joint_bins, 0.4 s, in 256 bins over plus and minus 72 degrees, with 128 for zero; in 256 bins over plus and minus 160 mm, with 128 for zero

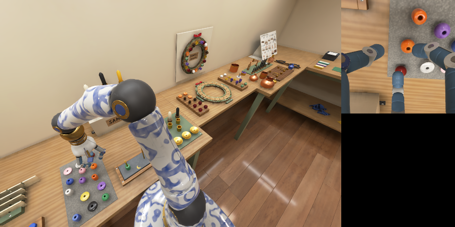R joints -3 27 31 101 -16 55 -26, 470 209 98, 1 2 -100, 42 91 3, 44, tips 0 -29 146, 26 15 146, -26 15 147. Torso joints 434. Base. Camera 6 101 683, 58 -43 -69, -60 -80 0

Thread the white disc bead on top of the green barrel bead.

111 155 124 90 119 142 130 79 128 128 128 128 128 128 128 128 128 128 128 128 128
